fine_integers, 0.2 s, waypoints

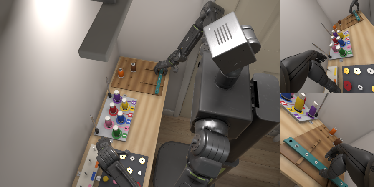R 299 -423 58, 0 0 -100, 100 0 0, 36, tips 12 15 105, 18 64 106, 3 63 105, -11 64 102, -23 65 92. L 452 187 196, 0 0 -100, -57 82 0, 81, tips 13 10 103, 18 -89 104, 3 -89 105, -11 -90 102, -24 -88 86. Base. Camera 236 504 1201, 12 -54 -83, -98 -21 0
29900,-42258,5832,22166,22234,38,3550,1204,1541,10473,1781,6377,10566,300,6326,10510,-1068,6429,10186,-2300,6545,9217,45163,18727,19615,9453,-29938,-49,8060,1262,1030,10332,1775,-8900,10427,335,-8949,10526,-1056,-9013,10209,-2368,-8785,8576,0,0,0

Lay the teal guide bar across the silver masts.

29971,-42190,5837,22156,22245,30,3578,1217,1518,10475,1778,6383,10564,302,6373,10591,-1065,6435,10182,-2295,6563,9215,45161,18716,19611,9452,-29934,-39,8060,1259,1028,10332,1775,-8898,10428,335,-8947,10526,-1057,-9014,10208,-2368,-8783,8577,-3,-1,1
